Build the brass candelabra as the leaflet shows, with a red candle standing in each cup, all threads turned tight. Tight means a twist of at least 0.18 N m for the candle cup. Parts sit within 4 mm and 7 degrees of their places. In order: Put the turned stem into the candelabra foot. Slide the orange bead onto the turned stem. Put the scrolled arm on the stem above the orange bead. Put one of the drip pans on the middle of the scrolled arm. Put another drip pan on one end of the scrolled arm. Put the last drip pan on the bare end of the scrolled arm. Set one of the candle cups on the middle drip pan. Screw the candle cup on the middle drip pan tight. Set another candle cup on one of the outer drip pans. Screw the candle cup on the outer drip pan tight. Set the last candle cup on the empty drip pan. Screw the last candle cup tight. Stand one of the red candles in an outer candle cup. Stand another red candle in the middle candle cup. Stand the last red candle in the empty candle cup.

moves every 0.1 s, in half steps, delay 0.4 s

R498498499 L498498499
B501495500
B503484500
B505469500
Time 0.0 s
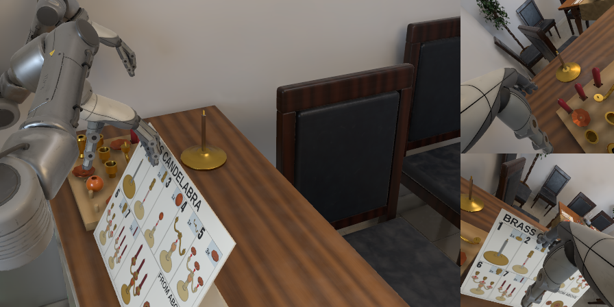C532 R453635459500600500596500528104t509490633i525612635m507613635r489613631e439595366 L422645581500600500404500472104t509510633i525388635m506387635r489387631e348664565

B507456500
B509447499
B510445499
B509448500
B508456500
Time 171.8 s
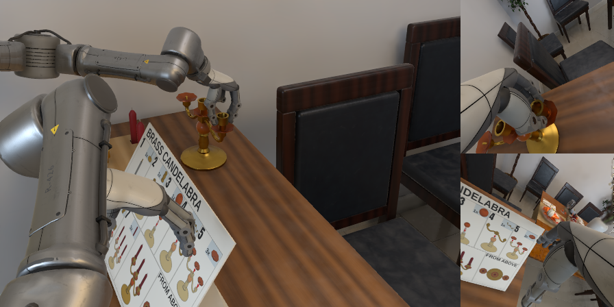C532 R474630393501600500597499525104t509490633i525612635m507613635r489613631e465591301 L501658543499600501415500447025t515470634i526429635m507429635r489456564e392616536

L499498494500582500500t500489497r500498499
L498496492498562499500t500491498i499504499m500504499r500499500
L498496492498536499500t500496500i500501500m500501500
Lt500499500i500499500m500499500r500501500
L496496495501484503500t500499500i500498500r500501500
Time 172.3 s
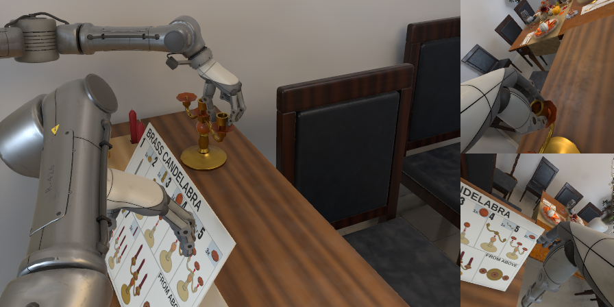C532 R474630393501600500597499525104t509490633i525612635m507613635r489613631e465591301 L501658543500600500407500538025t515470634i526429635m507429635r489454561e391607539

L496498495501460503500t500499499i500498500m500498500
L497500498502434501500t500499499i500498500
L497498498502414501500t500501499i500497500m500497500e457524515
L498496496501402498500t500502500
L499498497501396498500
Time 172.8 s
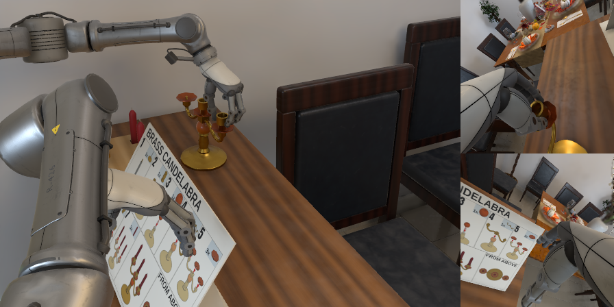C532 R474630393501600500597499525104t509490633i525612635m507613635r489613631e465591301 L501658543500600500413500549029t515473635i526428635m507428635r489454561e396606537

L499498497501394498500i500499500r500501504
L499498497503394499500r500501506
L498496499503394499500r500501506
L498496499503392499500r500501506
L497498498504392500500r500501505e588512433
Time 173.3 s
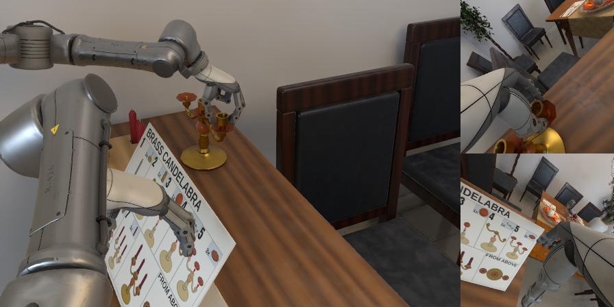C532 R474630393501600500597499525104t509490633i525612635m507613635r489613631e465591301 L501658543499600499405499468033t515474634i526425635m507425635r489454561e388612540

L498496496503394502500i500501500r500501504
L497494498503408502500t501496500i500504500m500504500
L498496496503432502500i500505500
L497496498503460502500t501496500i500505500m500504500
L494496498502484501500t501496500m500499500
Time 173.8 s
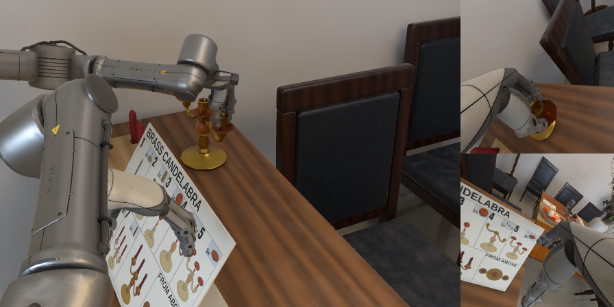C532 R474630393501600500597499525104t509490633i525612635m507613635r489613631e465591301 L501658543501600499474499403034t514474634i526424635m507425635r489456570e402619528

L494496498502510501500t500498499m500502499
L496498500502536501500t500494499i499504499m500503499r500499497e474498529
L497498501500564500500t500493498i499505498m500504499r500500497
L497498501498588499500t500492498i499505498r500500497
L497498501498602499500t500491498i499505498m500504499r500500497
